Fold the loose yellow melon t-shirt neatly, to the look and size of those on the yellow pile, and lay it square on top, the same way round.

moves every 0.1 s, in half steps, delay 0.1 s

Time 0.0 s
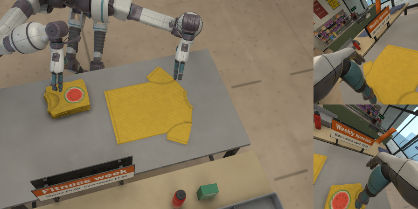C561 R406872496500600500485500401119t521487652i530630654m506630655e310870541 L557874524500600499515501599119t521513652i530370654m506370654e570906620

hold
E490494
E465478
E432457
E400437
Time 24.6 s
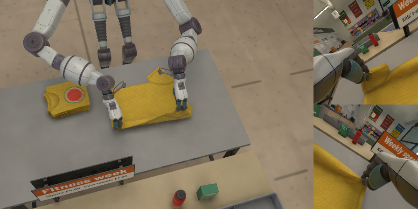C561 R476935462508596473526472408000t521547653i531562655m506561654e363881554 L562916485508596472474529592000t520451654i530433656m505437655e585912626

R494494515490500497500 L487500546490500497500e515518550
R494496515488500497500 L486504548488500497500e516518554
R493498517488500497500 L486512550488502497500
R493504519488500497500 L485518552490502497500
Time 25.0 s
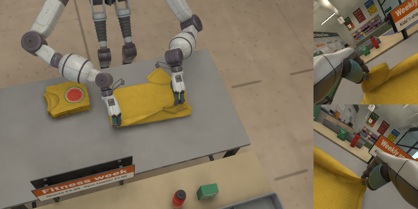C561 R475934465510593465525464410000t521547653i531562655m506561654e359883557 L559916495510593464475537589000t520451654i530433656m505437655e588917637

R493502519488500497500 L486520548490500497500
R495506517488500497500 L487526544490500497500
R496508515488500497500 L488530540490500497500
R496510515490500497500 L489534537490500497500
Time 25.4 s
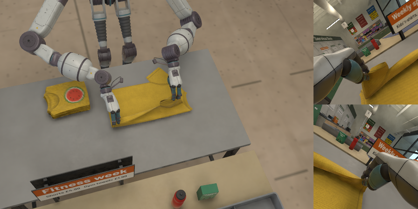C561 R474934468512590457524456414000t521547653i531562655m506561654e356886561 L556921505511589457476545586000t520451654i530433656m505437655e588922650

R496510513490500497500e490512512 L491536531490500497500
R497510512490500497500e493510510 L493534525492500498500
R497512510492500498500 L494532521494500498500
R498510508494500498500 L494526519494500498500
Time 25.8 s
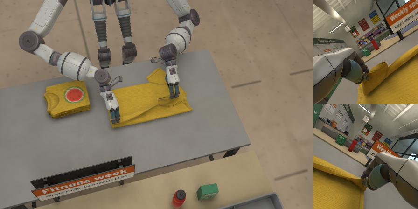C561 R473936471514586451524449417000t521547653i531562655m506561654e353889564 L554928511513586451477550583000t520451654i530433656m505437655e587927660

R496510507494502498500 L495524517494500498500e494510527
R497506503 L497514510e498504514
Le499500504
hold
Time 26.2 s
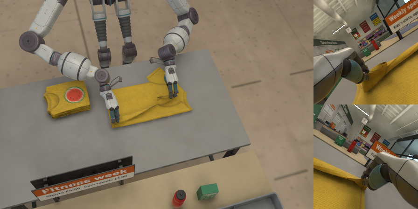C561 R473938472515585449523447419000t521547653i531562655m506561654e353892566 L553931514514585449477553582000t520451654i530433656m505437655e586930666

hold
L500502500
hold
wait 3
L501498496498500499500
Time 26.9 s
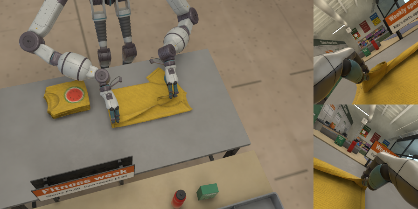C561 R473938472515585449523447418000t521547653i531562655m506561654e353891566 L554932514514585449477553582000t520451654i530433656m505437655e585929666

R501498498498500499500 L503496490
R502498494496500499500 L504496487496498499500
R502500492494500498500 L504494485494498498500
R502502492494500498500 L504494485494500498500
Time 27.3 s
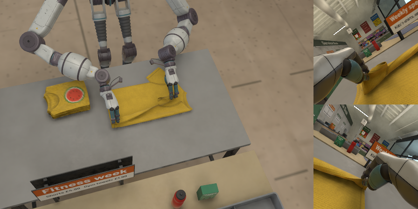C561 R473937471515584447522445420000t521547653i531562655m506561654e353892566 L554931512514584447477555580000t520451654i530433656m505437655e585930665

R500500492494500498500 L507492483495500496500
R500500492494500498500 L507494481493500496500
R502500492492500498500 L506492481492500498500
R502500492492500498500 L506492481492500498500
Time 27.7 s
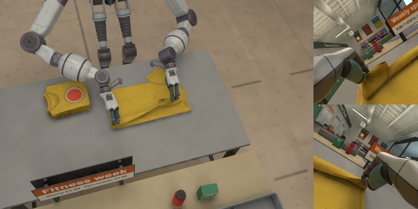C561 R473937469516581444522441422000t521547653i531562655m506561654e354893567 L556929508516581443478559578000t520451654i530433656m505437655e583931663

R502498492492500498500 L507492481492500498500
R502500492494500498500 L507494483494500498500
R502500492494500498500 L504494485494500498500e498500491
R500500494 L504496487494500498500
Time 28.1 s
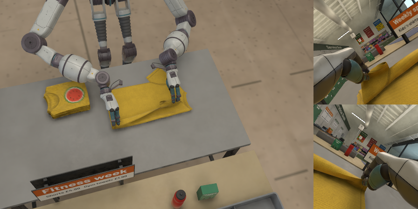C561 R474937467517578440521437425000t521547653i531562655m506561654e354895567 L557927504517578440479563575000t520451654i530433656m505437655e582931662

R499500496496500499500 L503498490
hold
L501498498
hold
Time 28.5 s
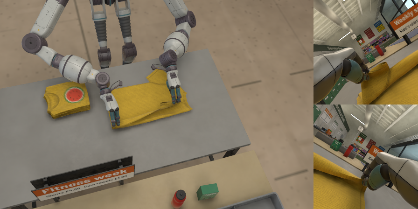C561 R474937466518577438521436426000t521547653i531562655m506561654e355896568 L557927502518577438479564574000t520451654i530433656m505437655e581931660

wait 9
R501500498 L501496496
R501500496 L503490490
R501498496 L504486485
R501498496 L505484483
